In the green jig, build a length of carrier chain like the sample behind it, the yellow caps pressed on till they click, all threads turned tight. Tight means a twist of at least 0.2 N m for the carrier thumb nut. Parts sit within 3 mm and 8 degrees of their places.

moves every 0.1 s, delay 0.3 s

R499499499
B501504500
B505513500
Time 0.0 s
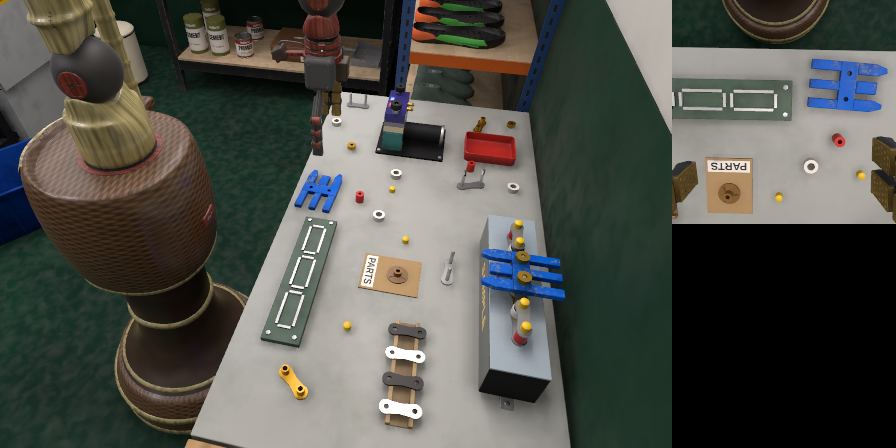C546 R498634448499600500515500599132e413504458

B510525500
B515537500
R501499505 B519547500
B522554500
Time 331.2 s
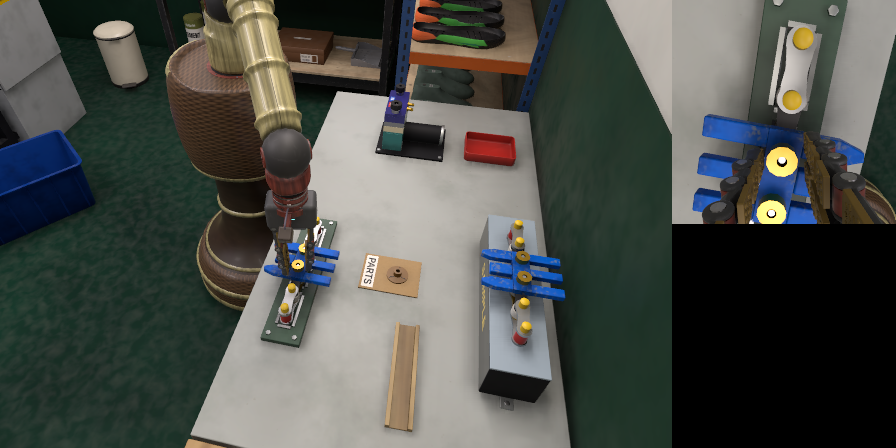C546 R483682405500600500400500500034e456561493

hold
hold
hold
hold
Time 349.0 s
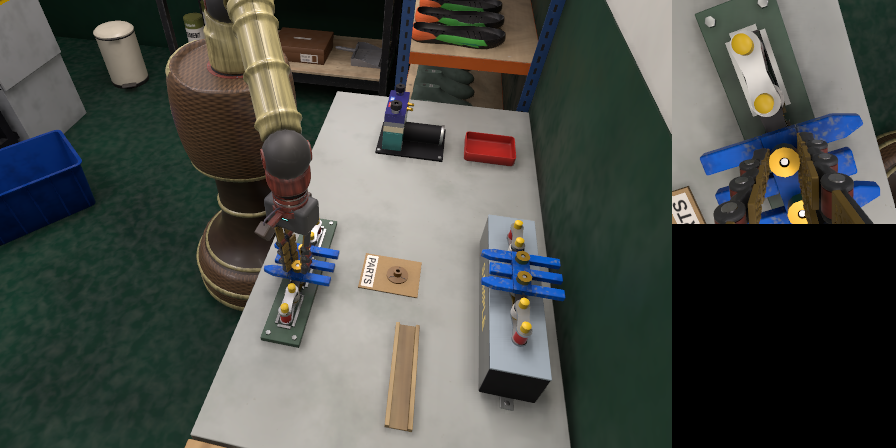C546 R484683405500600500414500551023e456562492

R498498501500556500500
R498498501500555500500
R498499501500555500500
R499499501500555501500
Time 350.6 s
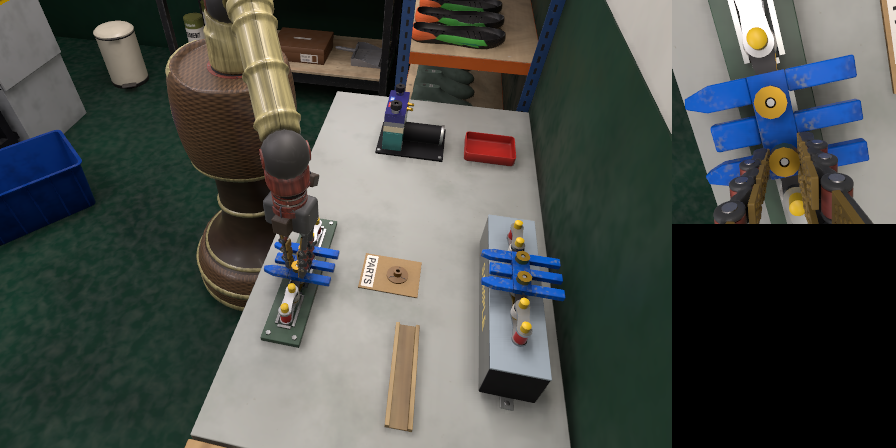C546 R483683405500600500587500451023e456561493

R499499501500555500500
R499499501500556500500
R499499501500556500500
R499499501500556500500
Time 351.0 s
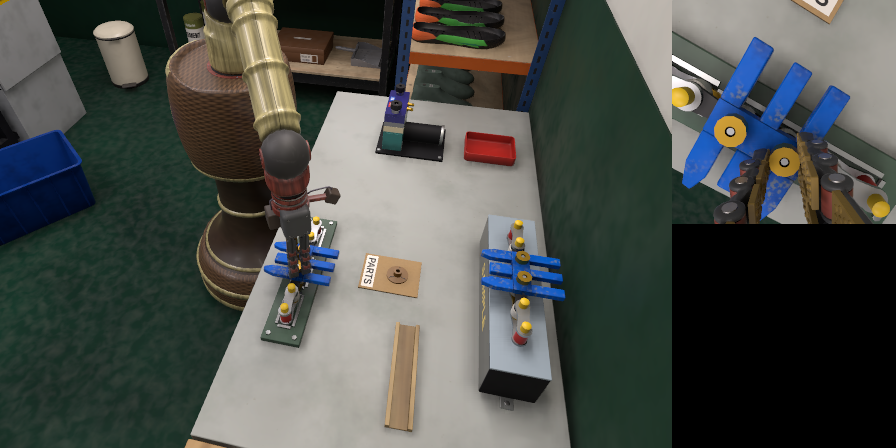C546 R483683405500600500525500403023e456561493

R499498501500556500500
R499498501500550500500
R498498502500538500500
R498498502500525501500
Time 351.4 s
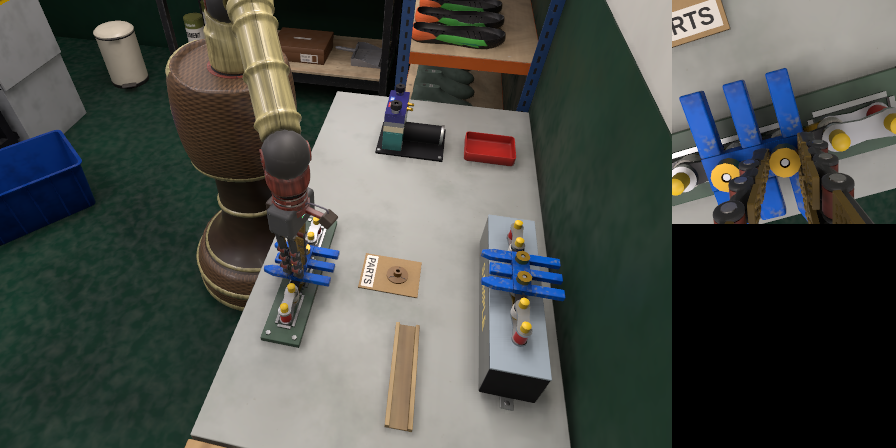C546 R484683405501600500446501416024e456562492

R499498502500512501500
hold
R499498503500502500500
hold
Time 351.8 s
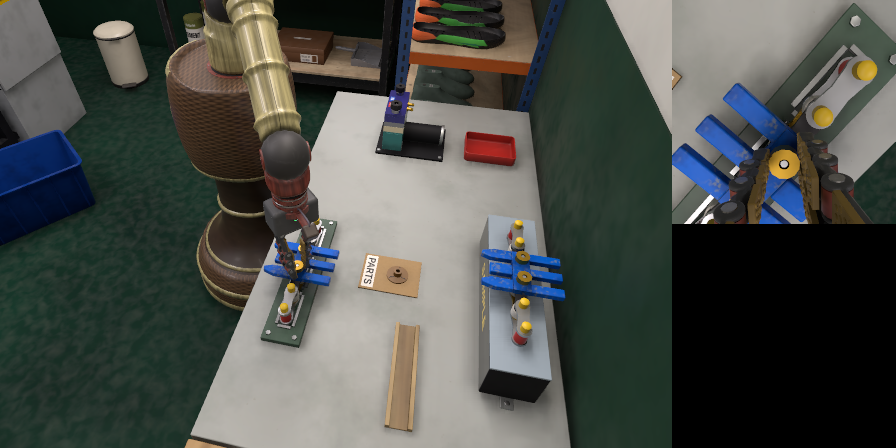C546 R483683404500600500414500450023e456562492

R498498503500502500511
hold
hold
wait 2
R499498501
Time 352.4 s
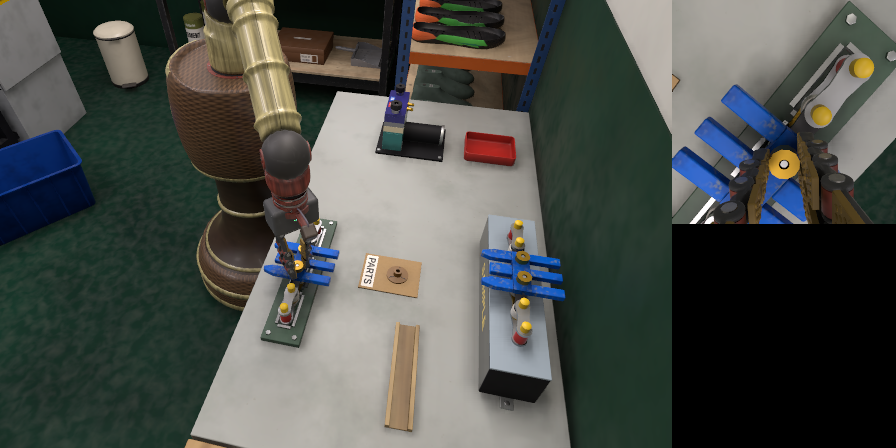C546 R483683404500600500413500451023e456561493

hold
hold
R500495501500495500500
R500491501500488500500
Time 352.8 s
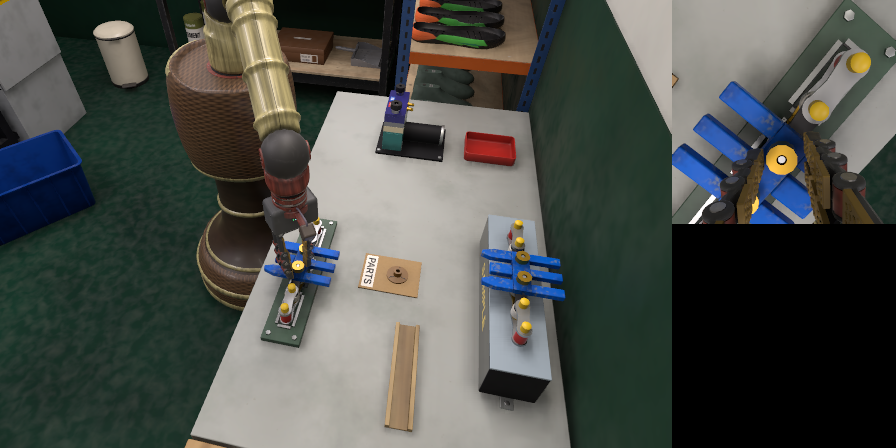C546 R483683405500600500412500452034e456561493

R499489501499475500500
R499493502499461500500
R499496502500451500500
R499497501500448500500
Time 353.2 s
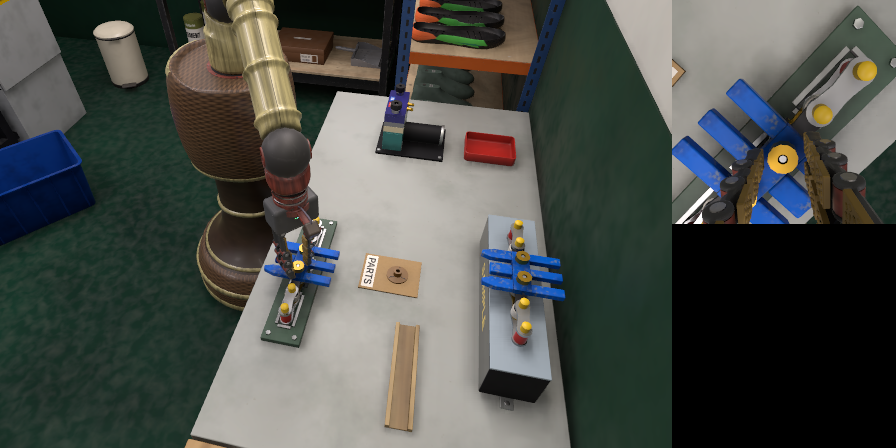C546 R483682405500600500419500441034e456561493

R499497500500448500500
R499497501500448500500
R499498502500448500500
R499498502500448500500
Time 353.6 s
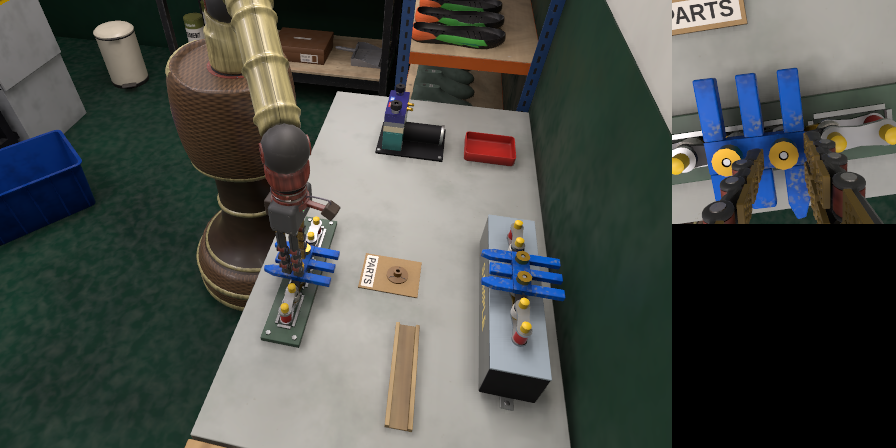C546 R483680405500600500478500403034e456560493

R499498502500448500500
R499498501499448500500
R499498501499448500500
R499498501500448500500
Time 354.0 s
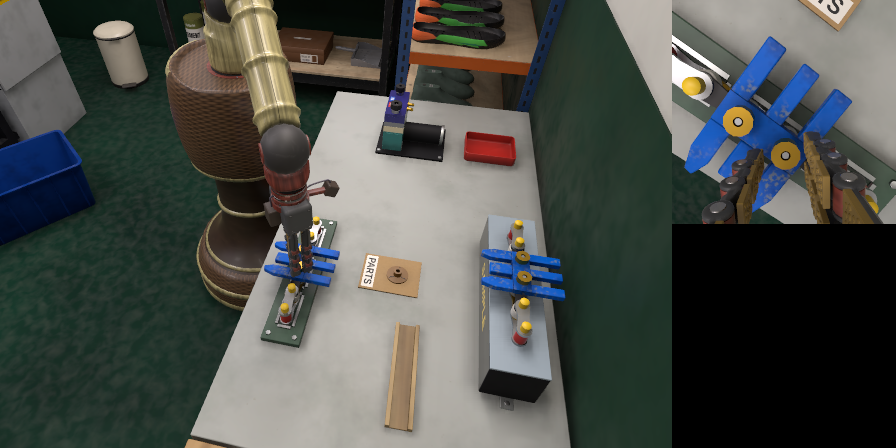C546 R483680405500600500552500415034e456560493

R499498501500448501500
R499498501500448500500
R499498501500448500500
R499498501499449500500
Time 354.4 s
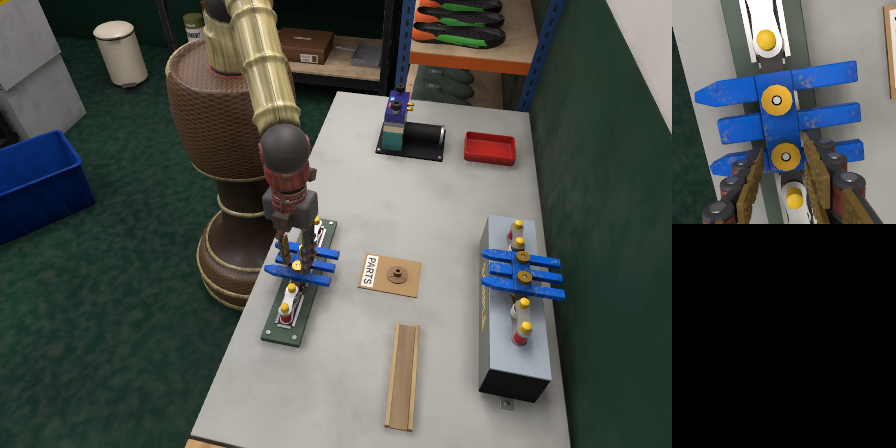C546 R483680405500600500597500475034e455560493

R499498501499448500500
R499497501500448500500
R499498501500448500500
R500498501500448500500
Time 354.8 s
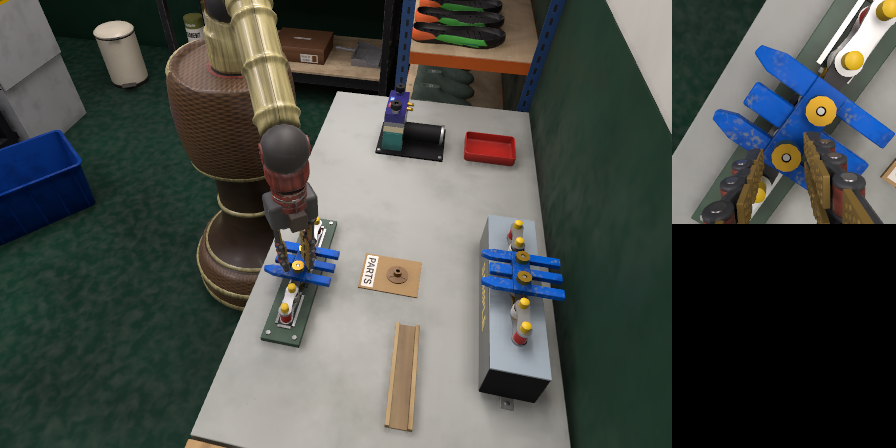C546 R483680405500600500587500549034e455560493

R500498501499448500500
R499497501499448500500
R499498502500448500500
R499499501500448500500
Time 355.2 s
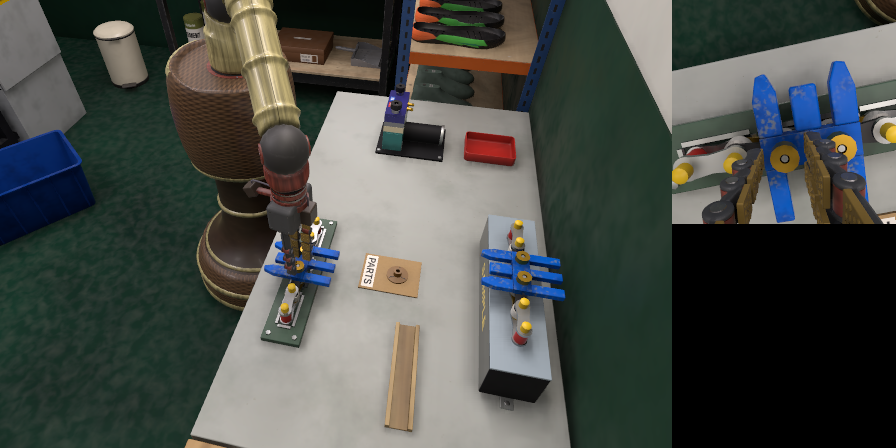C546 R483680405500600500528499596034e455560493

R500500501499448500500
R500500501499448500500
R499501502499456500500
R499505502500468500500
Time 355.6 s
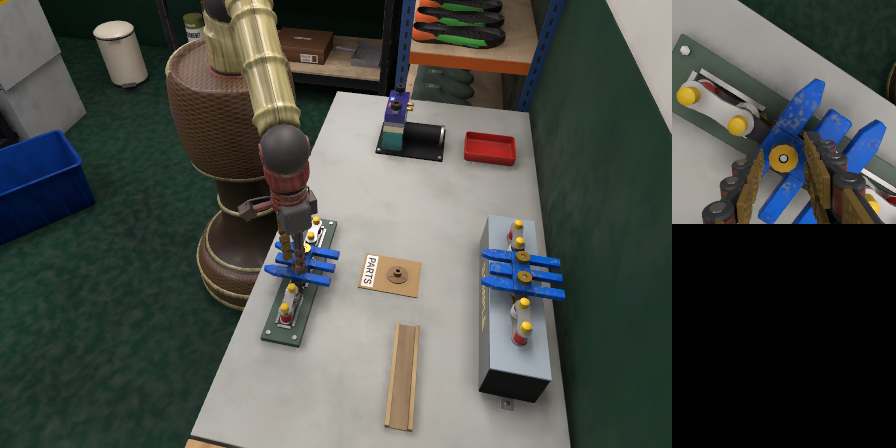C546 R483681404500600500453500588034e456560493

R499506501500481500500
hold
hold
hold
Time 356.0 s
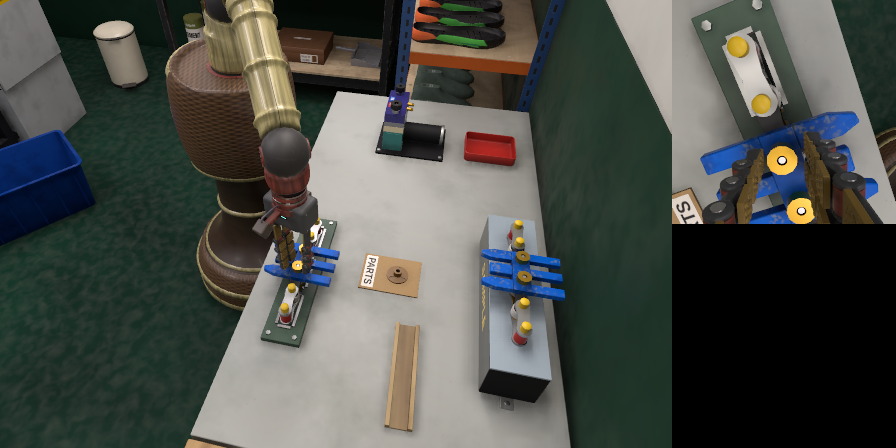C546 R483683405500600500412500548034e456561493

R499498502500500500466
hold
hold
hold
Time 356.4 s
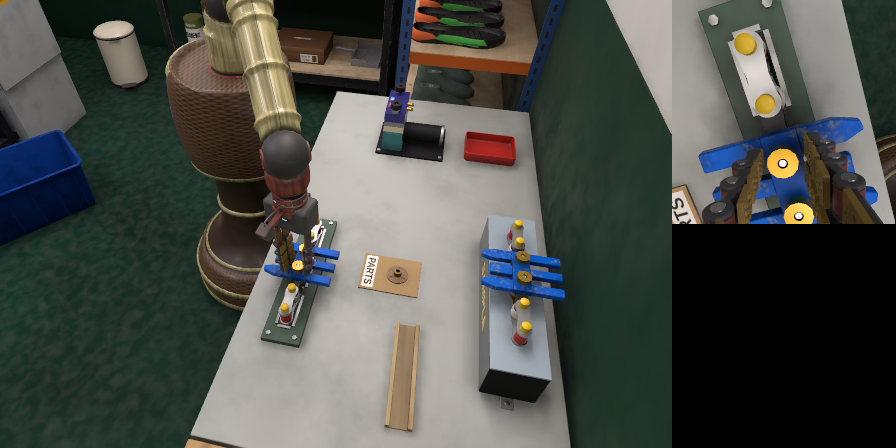C546 R483683405500600500411500546034e456562492

hold
hold
hold
hold
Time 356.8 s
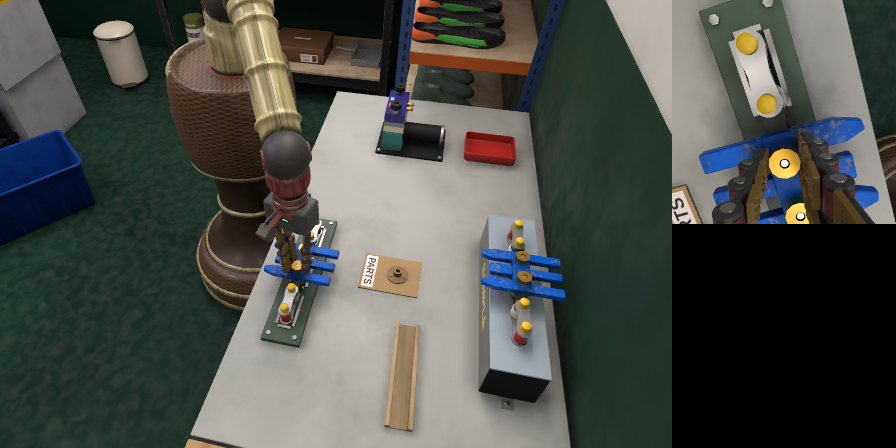C546 R483683404500600500411500545024e456562492

R499498502500506500500
R499498502500517500500
R498498501500531500500
R498498501500545500500
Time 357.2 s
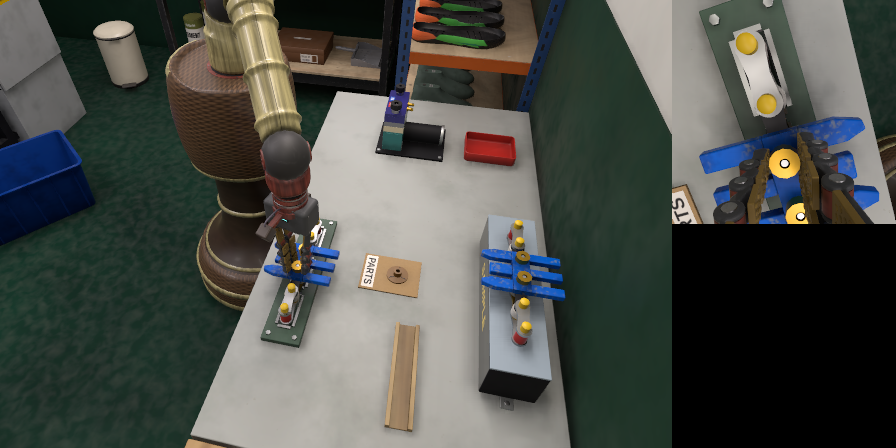C546 R484683405500600500411500546023e456562492

R498498501500553500500
R498498502501555500500
R499497501501556500500
R499498501500557500500
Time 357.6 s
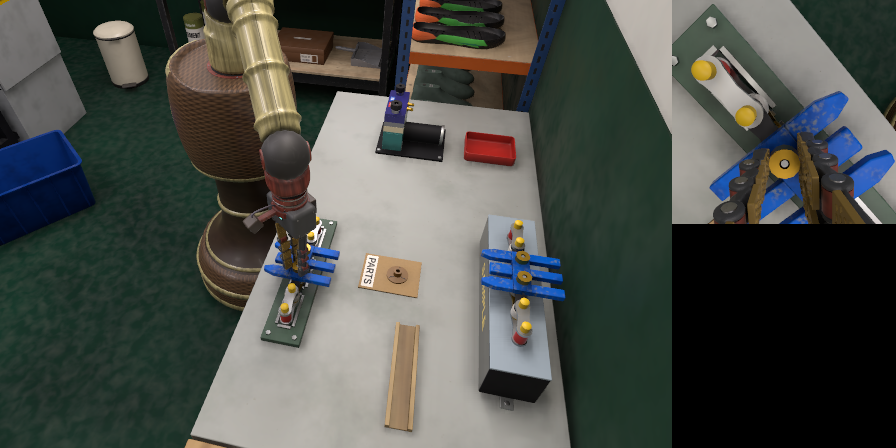C546 R483683404500600500445500584023e456562492

R499498501500557500500
R498498501500556500500
R499498501500556500500
R499497500500556500500
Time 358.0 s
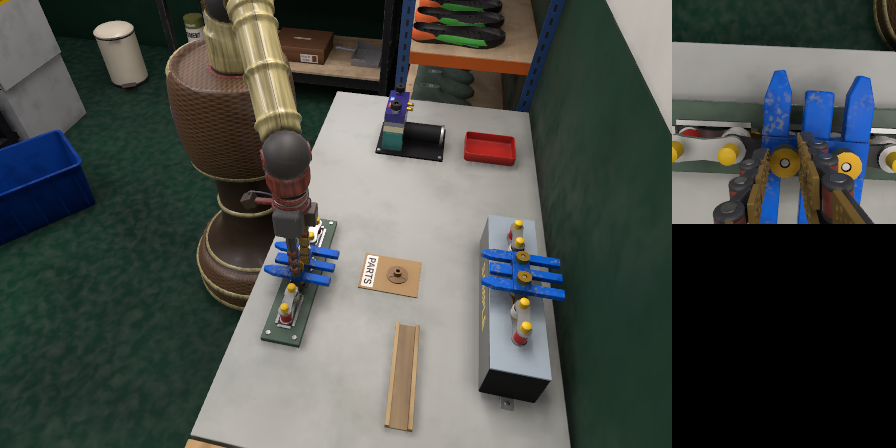C546 R483683405500600500523500597024e456562492

R499497500500557499500
R498497501500556500500
R498497500499556500500
R498498500499556500500
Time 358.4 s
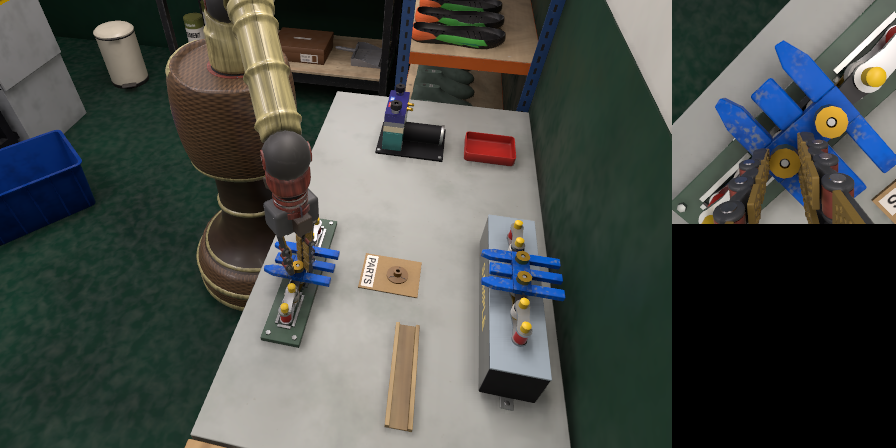C546 R483683405500600501587500550024e456562492

R498498502500556500500
R499497501500556500500
R498498500500556500500
R498498501500557500500
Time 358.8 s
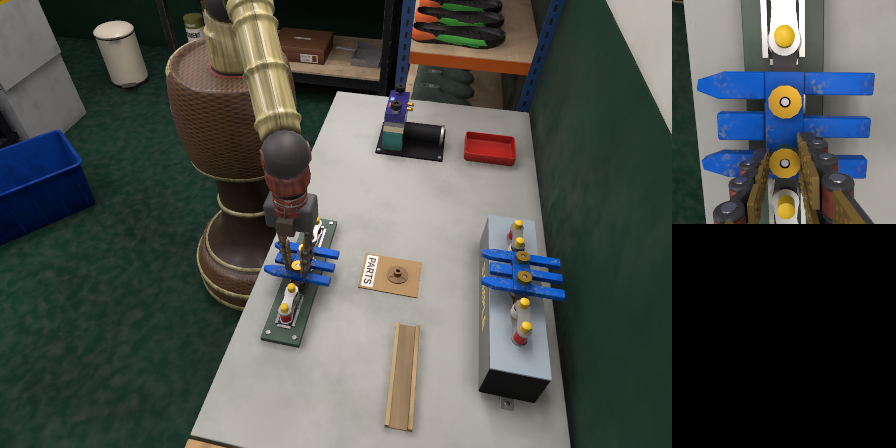C546 R483683405500600500596500471024e456561492

R499498501500556500500
R499498500500556500500
R498498501500556500500
R499498501500557500500
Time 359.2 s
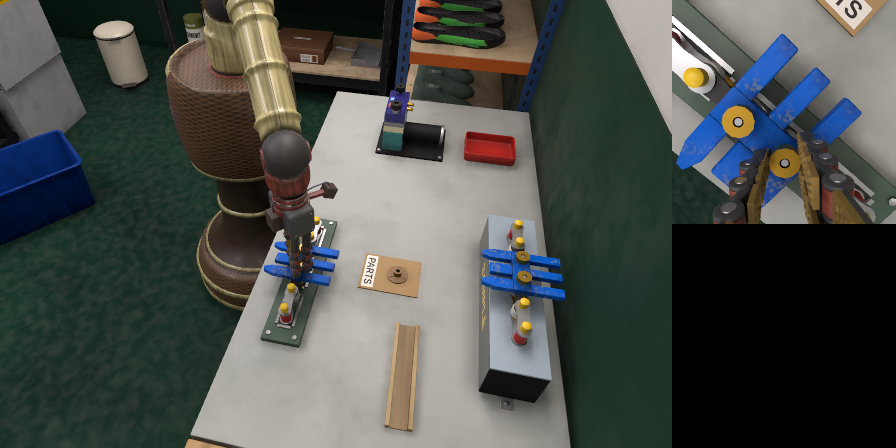C546 R483683405500600500544500410023e456562492

R499498501499557500500
R499498501500556500500
R498498502500550500500
R499498501500539500500
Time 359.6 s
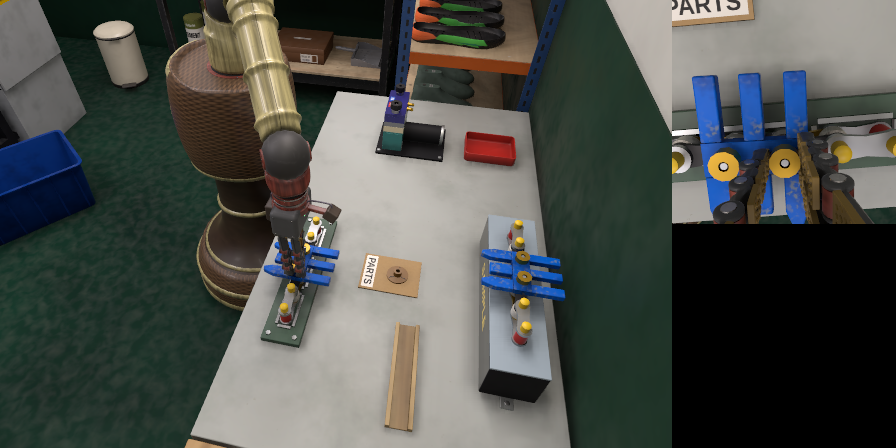C546 R484683405500600500465501407024e456562492

R498498501500525500500
hold
R498498502500503501500
hold
